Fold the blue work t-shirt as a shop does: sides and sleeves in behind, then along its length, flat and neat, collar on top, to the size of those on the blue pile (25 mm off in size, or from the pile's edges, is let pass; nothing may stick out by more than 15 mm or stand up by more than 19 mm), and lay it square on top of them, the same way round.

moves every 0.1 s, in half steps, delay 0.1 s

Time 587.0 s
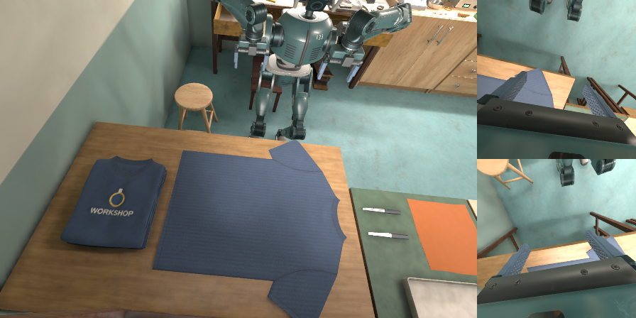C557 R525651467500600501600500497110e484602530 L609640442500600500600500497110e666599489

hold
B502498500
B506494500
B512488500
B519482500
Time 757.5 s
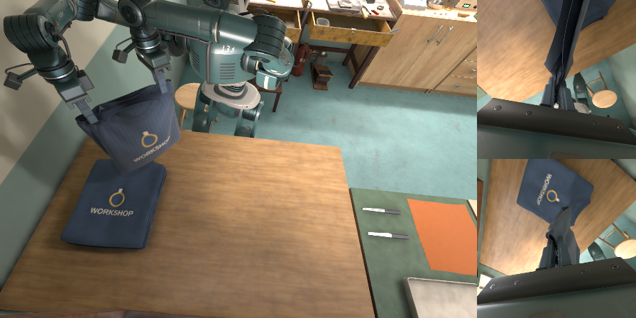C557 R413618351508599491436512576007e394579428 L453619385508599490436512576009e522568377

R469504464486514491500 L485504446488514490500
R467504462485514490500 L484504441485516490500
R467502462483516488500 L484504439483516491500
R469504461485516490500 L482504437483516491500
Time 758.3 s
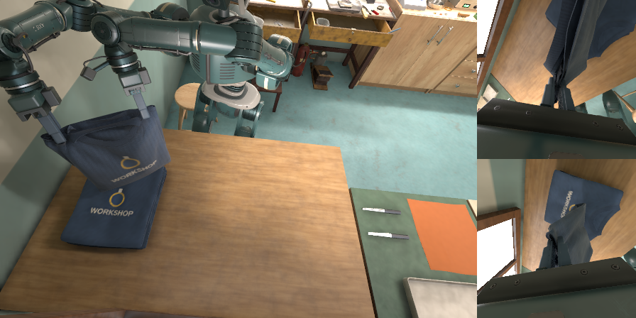C557 R400619336517593467456537582007e390586427 L446621360518593467456537582009e511573379

R473504465482514492500 L485504443483514494500
R474504467483514494500 L486504444483514494500
R478502468486512494500 L486504450483514494500
R481502471486512494500 L487504451486512494500
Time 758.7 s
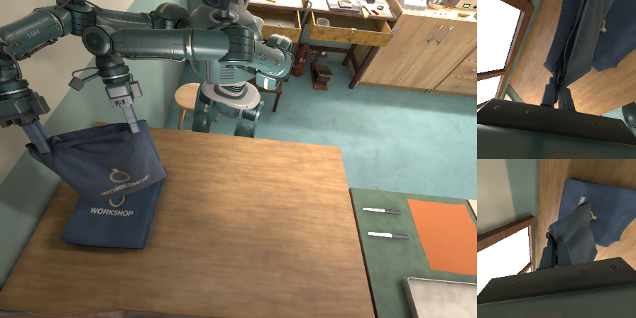C557 R394621327519586453468551580007e389589426 L442622346519586453468551580009e506576380

R481504471485512495500 L487502451485512495500
R480504470483512494500 L487504451485512495500
R480504470482512495500 L486506450482512495500
R480506470482514495500 L486506447482512495500
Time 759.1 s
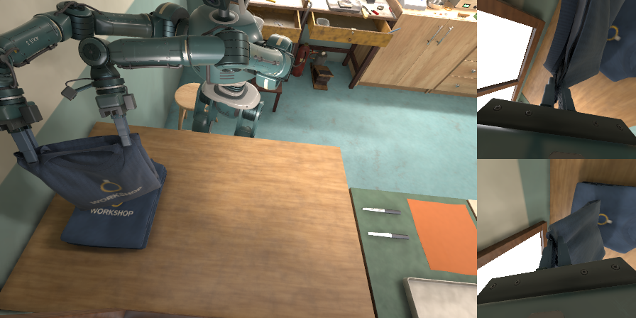C557 R389621320517579442477561576007e387592426 L439623335517580442477561576009e504579380

R481506468482514495500 L486504444482514495500
R483504467482512495500 L486504444483514497500
R481506465482512495500 L486506444480514497500
R480506467480514497500 L485506446480514497500
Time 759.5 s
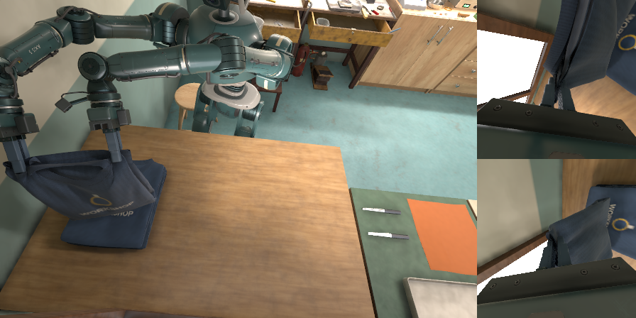C557 R386623314514571431485570570007e386596426 L436624325514572432486570570008e501582379

R481506468482514498500 L485506446482514498500
R483504470482512498500 L486504447482512498500
R485504470482512498500 L488504449482512498500
R485506473482512498500 L486506450482512498500e498528486
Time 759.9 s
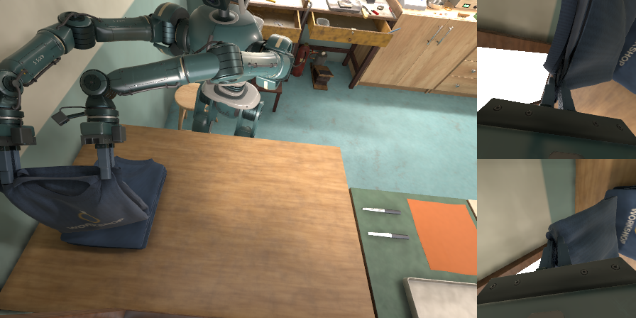C557 R381624306508560420494580559007e385599425 L433625311508560420494580560008e500586378

R485506473483512499500 L486504453483512499500e501530483
R487506474486510500500e507504490 L487506457484510501500e500528486
R491504476486510500500 L490504460484510501500e498522489
R491502478486510500500 L491504464486508500500e499520493
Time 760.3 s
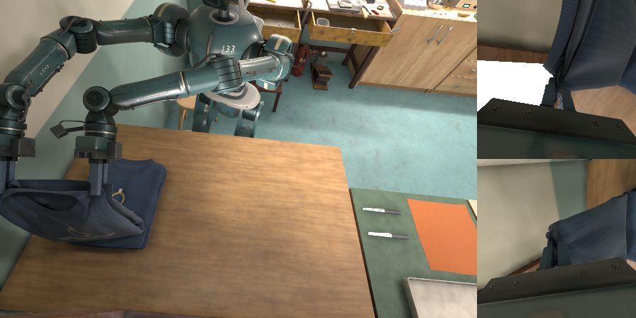C557 R378626301502551414499586551007e386601423 L430626302502551414499586551008e499592375

R491504481489508500500 L491502467487508501500
R491504484490506501500 L492502474490506501500
R495502489492504500500 L494500479492506500500
R496500493494502500500 L495502486e500516494
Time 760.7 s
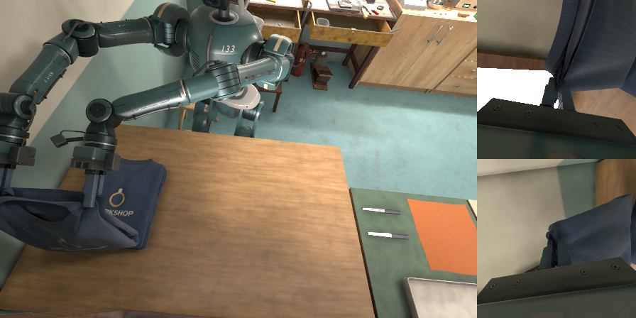C557 R376627297496543410501590543007e388602421 L428627295496543410501590543008e499596374

R497498494497502500500 L497500491497502500500e502516493
R500500497497502500500
L500500500497500500500
hold
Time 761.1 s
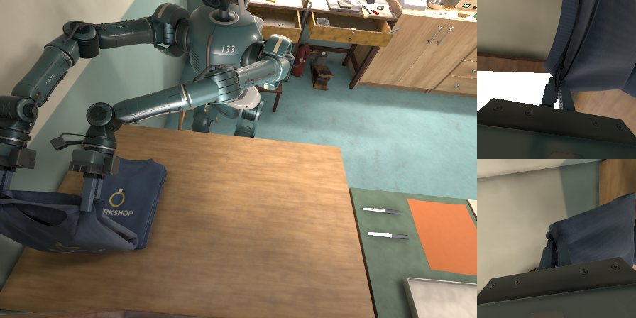C557 R376627296495541409502591541007e388603420 L428627293495541409502591541008e499599373

hold
hold
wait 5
R501502501 L501502499
R503506503500502500500 L503506497
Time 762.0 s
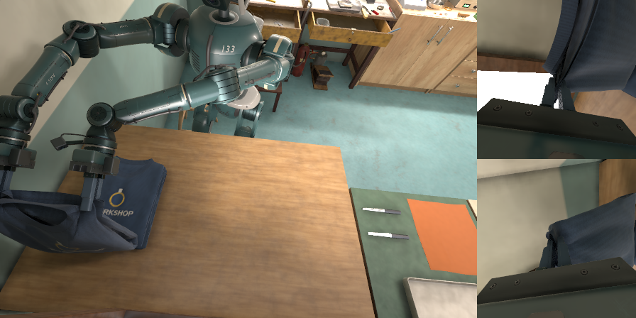C557 R376627296495541409502591540006e388603421 L427628293495541409502591541008e499599373

R503510503 L507512496500502500500
R506514503501502499500 L507514496501504499500
R507518504501504499500 L507516496501504499500
R510520505500504500500 L507520496500504500500
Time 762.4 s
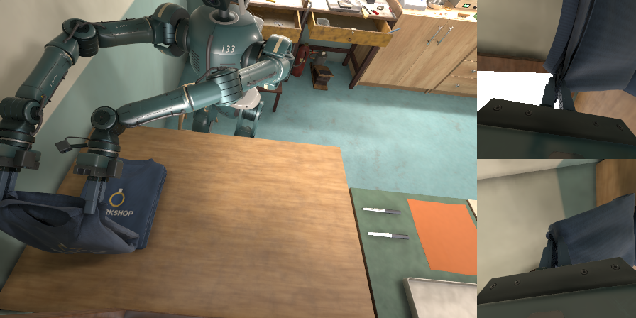C557 R376629296494541409503591541007e388602421 L429630292494541409503591541008e501599371

R507522504 L507522496501504501500
R504522504503502500500 L503522497
R501520504 L501520501501500499500
R501520507503500500500 L500520508501500499500
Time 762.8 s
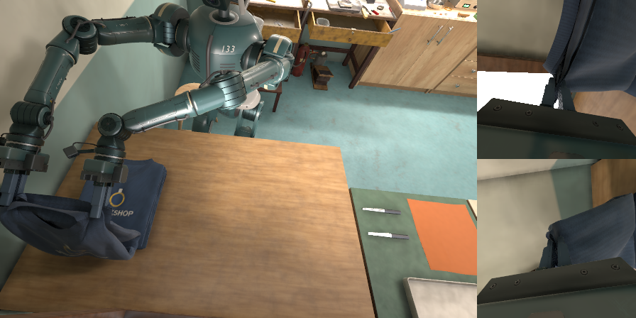C557 R378634298492543410504590542006e388600421 L430635292491542410504591542008e503600369

R500520511 L500520514503500500500
R498522516503500500500 L501522518
R499522520504500499500 L501522521504500499500
R501524521e484502515 L501522524
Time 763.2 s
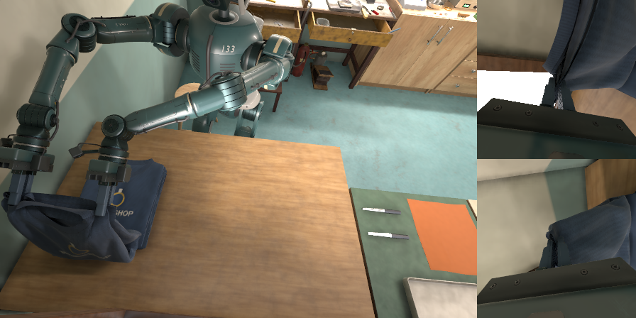C557 R378639300492545411504590544007e387599423 L430640295491544411504590544008e503601369

R501522524503498500500e478508518 L502524526504498499500
R499526525504498499500e478510521 L502526528504498499500
R501526527504500499500e478512521 L500526530504498499500
R502528528506500500500e477516522 L502526531506500500500
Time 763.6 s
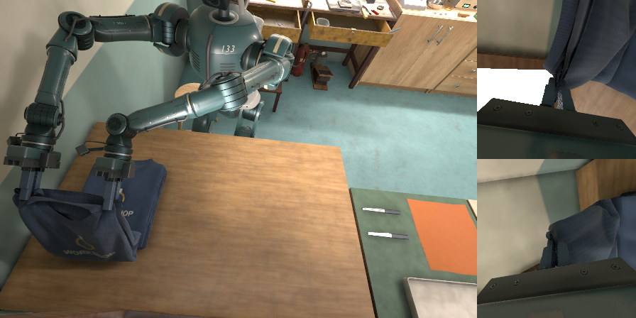C557 R378644306493547412504588547007e383600426 L430645301493547412504588547008e504600368

R500526533507498499500e475516526 L502526537507500499500
R499528537507498499500e474518530 L502528540507498499500
R500528538507500499500 L500530541507498499500
R502530540507500499500 L501530542507498499500
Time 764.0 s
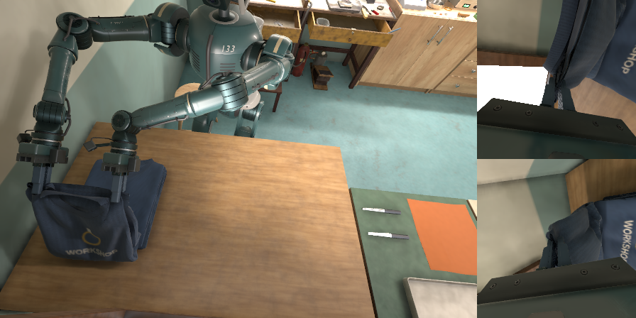C557 R378651313494552415504586551007e378604432 L430651309494552415504586552008e504600368

R503528538507498499500 L503528541507498499500
R502528537507498499500 L502528540507500499500
R500530535508498500500 L500528538507500499500
R502530537508500500500 L502528537508500500500
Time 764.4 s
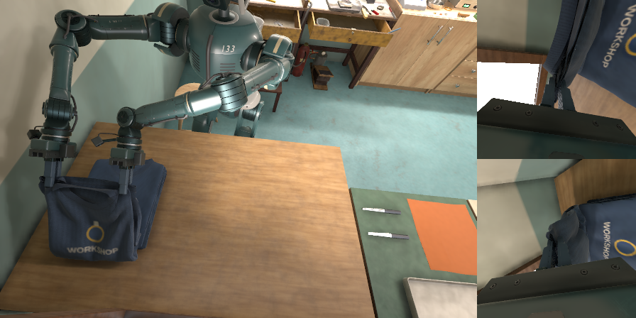C557 R379656320495556417504583555007e374605438 L431657316494556417504583555008e504601368

R503532538508500500500 L502532540510500499500
R502534540508500500500 L503532538510498499500
R502534540510498499500e491500520 L502532540510498499500
R500534538510498499500e491498522 L502532540510500499500
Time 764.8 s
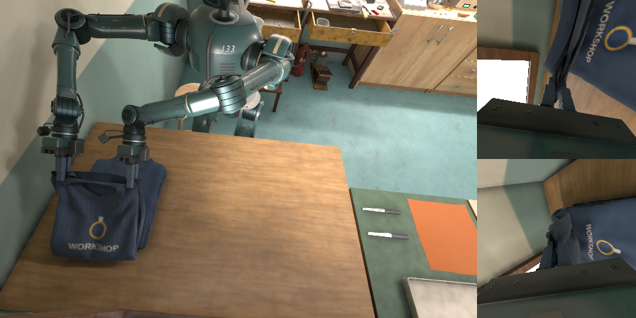C557 R379664330495561421504579561007e371606443 L431664326495562421504579561008e503602368

R502530534507500499500 L502530540507500499500
R502530534507500499500 L502528534507500499500
R500526530507500499500e490520518 L500526530508500500500
R501522524508500500500 L501520524508500500500
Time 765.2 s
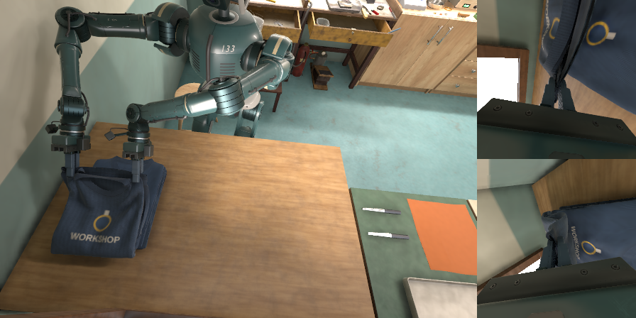C557 R380670337496565424504576565007e369607447 L432670333496565425504576565008e502605368

R499514517 L501514518
R502508511503500500500 L502510511
L501504504
R499502501
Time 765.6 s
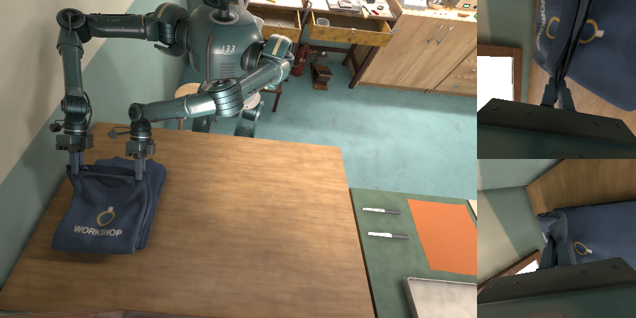C557 R380673341496568427504573568007e368609450 L432674337496568427504573568008e502606368

hold
R500500500 L500500500
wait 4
R499500499 L499500499
R499500493500498500500 L499500493501498499500 B498502498
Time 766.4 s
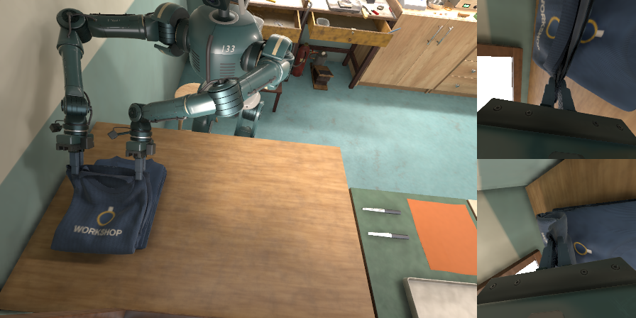C557 R380673341496568427504573568007e368610450 L432674337496568427504573568008e502606369

R499500484 L499500487 B495503495
R499500479500498500500 L499498484500498500500 B492505493
R498498474500496500500 L499498482500496500500 B489506492
R497500470 L496500479501496501500 B488507491
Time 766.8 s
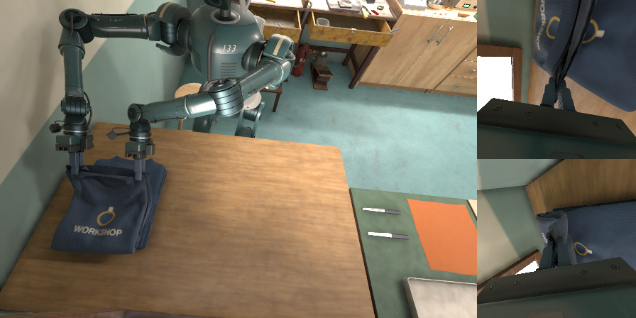C557 R380673340496568427504573568007e371610450 L432674337496568427504573568008e502607370

R498498469500496500500 L497500476 B488507490
R497500470500496500500 L497500476500498500500 B489506490
R495500472500496500500 L498500477500496500500 B490506491
R497500476 L495500483500496500500 B491505492
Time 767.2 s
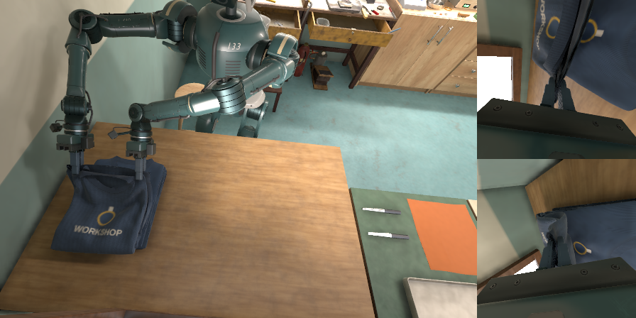C557 R380673341496568427504573568007e377610452 L432674337496569427504573568008e503608373

R498500483 L498500486 B493504494
R499498490 B496502497
hold
hold
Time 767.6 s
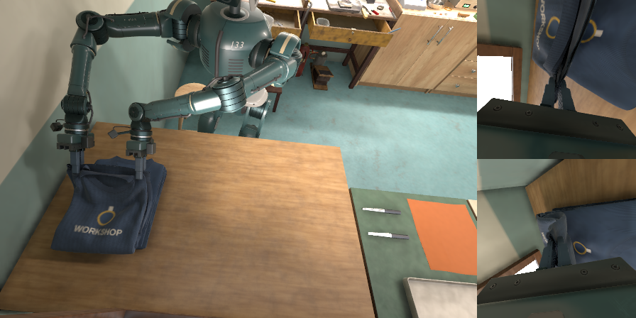C557 R380673341496568427504573568007e381612453 L432674338496568427504573568008e504609376

hold
L500500500
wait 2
R500500500 L500500500
R501502501 L500502503
R500506506 L500506506
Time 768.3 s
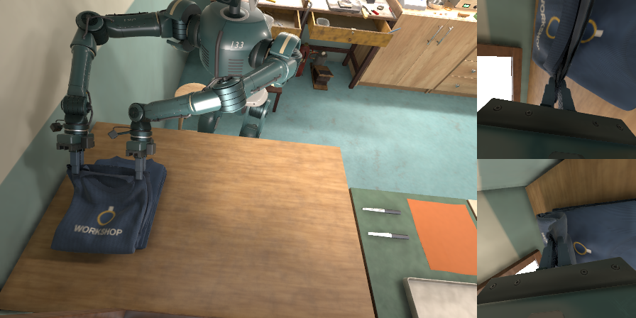C557 R380673341496568427504573568007e381612452 L432674338496568427504573568008e504610376

R500512511503498500500 L500512511503500500500
R499520517506498500500 L501518518504500499500
R501524521506500500500 L502522523506500500500
R501530527506500500500 L502526526506500500500
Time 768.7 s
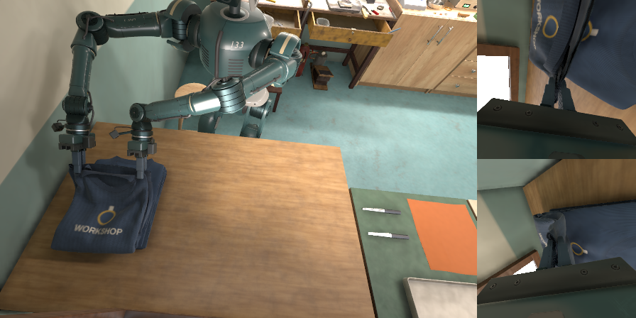C557 R380676343496570428503572569007e381612454 L432676340496570428504572569008e503611376

R502530528506500497500 L502528526506500500500
R501530527506500497500 L501528527507500499500
R501526524506500500500 L501526524
R501524521506500500500 L501524524504500499500
